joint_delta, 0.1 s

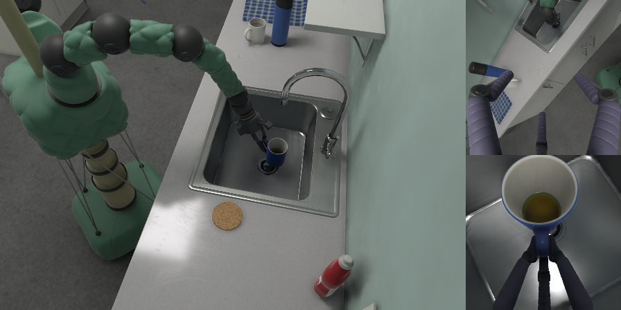R joints 32 53 29 66 -105 39 -74, 534 -538 82, 13 -56 -82, -75 -60 29, 16. L joints -4 -4 26 117 51 29 58, 456 34 490, 31 -67 -68, -95 -26 -18, 102. Torso joints 377. Camera -70 -1102 1162, 36 46 -81, 79 -61 1

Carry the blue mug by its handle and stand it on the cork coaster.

R500483513512483507519484 L500500500500500500499500
